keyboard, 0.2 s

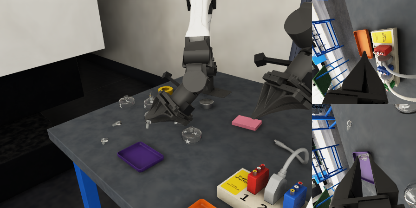R -52 416 788, -70 70 -15, 59 68 44, 21. L 183 311 568, -64 72 -27, 74 67 7, 0. Camera 1306, -4 43 90, 100 9 0

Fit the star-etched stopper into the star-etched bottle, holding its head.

R> d19 r5 s5 i7 q9 j2 x5
